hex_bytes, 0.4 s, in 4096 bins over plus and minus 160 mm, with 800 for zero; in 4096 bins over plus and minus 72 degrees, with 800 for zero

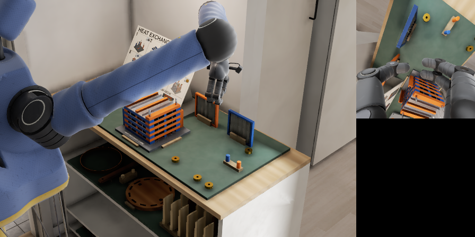R 157 1049 1856, -1 100 0, -39 0 -92, 25, tips 0 -24 159, 15 23 160, -15 23 160. Camera 1247, 0 52 85, 100 0 0

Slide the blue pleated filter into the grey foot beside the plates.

C1970997F7F77F9A49D5E800800800800800800800800800
